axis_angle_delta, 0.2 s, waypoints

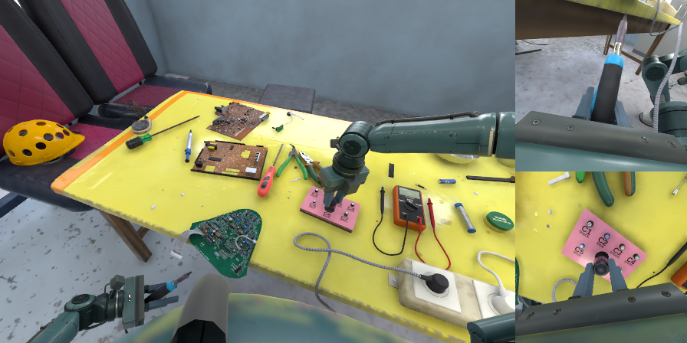R 462 -286 658, 1 2 -100, 15 -99 -1, 26. L 366 180 466, 16 -93 -34, -99 -16 -1, 27. Base. Head -10 45. Camera 109 -14 1163, 70 -12 -71, -17 -98 0

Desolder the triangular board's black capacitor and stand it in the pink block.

right position: 0.0 0.0 -1.0; rotation: -0.05 -0.92 0.39 0.1; gripper: 0.1
left position: 0.0 0.0 0.0; rotation: 0.19 -0.56 -0.81 0.2; gripper: 0.0
head: -0.1 0.0
